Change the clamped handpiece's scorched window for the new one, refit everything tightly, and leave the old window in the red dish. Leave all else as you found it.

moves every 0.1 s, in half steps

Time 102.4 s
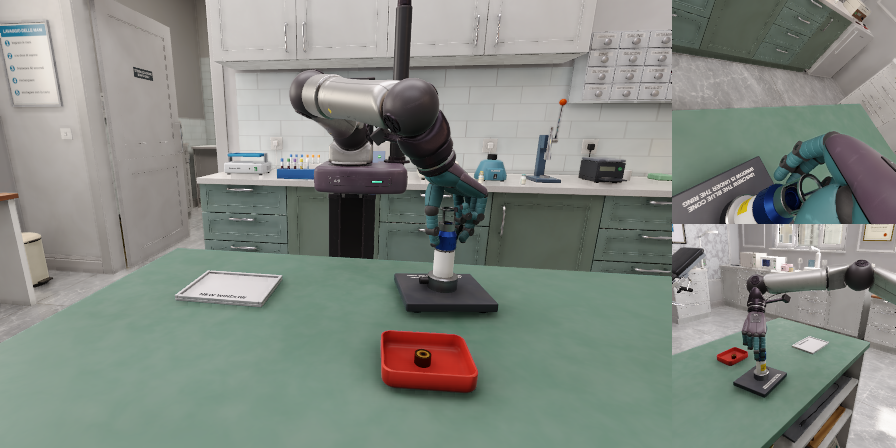C514 R546547400500600500585499553043t515518624i524576625m506576625r490541566l478539560e485484459

Rt501507499i499497499m500497499r500500499
Rt500505500i500495500m500495500
Rt500499500i500496500m500495500
hold
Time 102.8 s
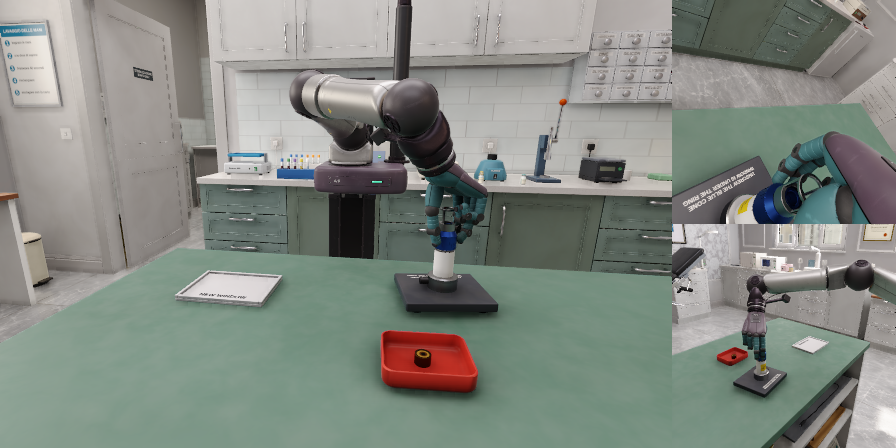C514 R546547399500600500585500552033t515521624i524570625m506569625r490541566l478539559e485484459

R499498504t500502500i499500500m500499500
Rt501511498i499497499m500497499r500500499l501500499
Rt502519496i499493498m500494497r500500497l501500497
Rt502521495i499491498m500492497
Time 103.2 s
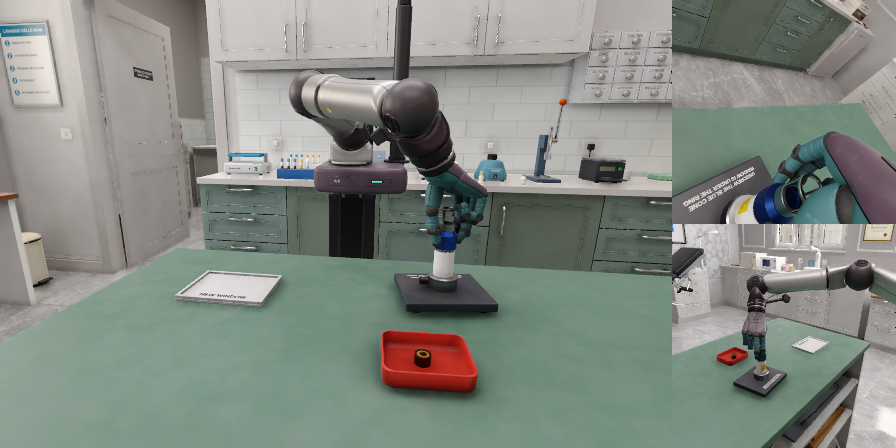C514 R546547399500600500585500552029t515523624i523568625m506567624r490541564l479539557e484484459

Rt502519495r500500497l501500497
R499498504500526500500t501519495i499491498m500492498r500500497
R500498502500562502500l500500498
R500498502500596502500r500500497l500500498e416448547
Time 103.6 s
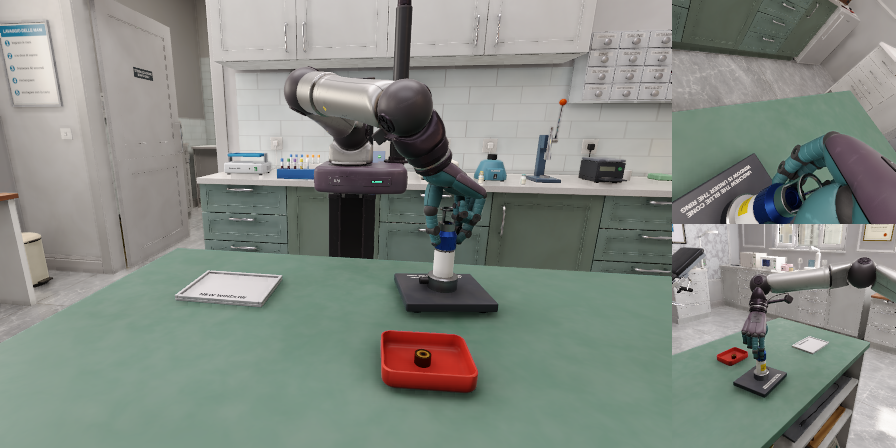C514 R546547399499600500593500538028t515524624i523568625m506566625r490540561l479539555e481482461

R499498504498616500500
R499498504498624498500r500501497l500501498
R499498504498626498500
R501498504498626498500
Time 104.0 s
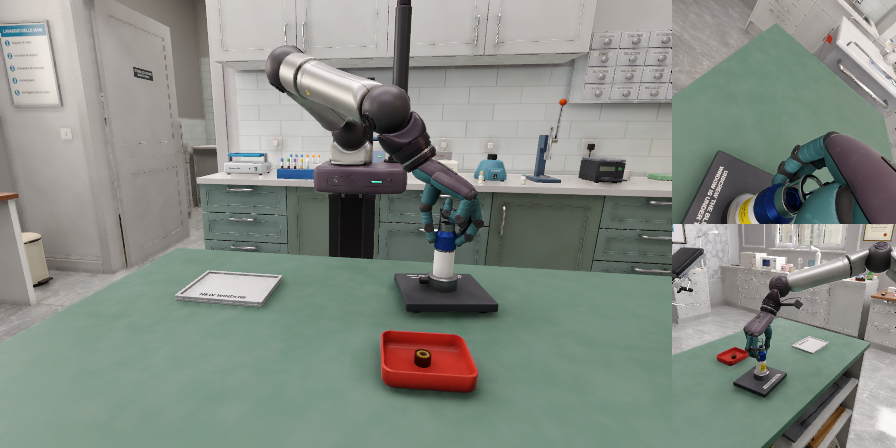C514 R546547399499600500597501475028t513523624i523567625m506566625r490541557l479540552e470469470

R501500504500626500500t504520495r500501499l500501499
R501500504498622500500
R501502504498618500500
R501500504498612500500r499501499l500501499e703378554
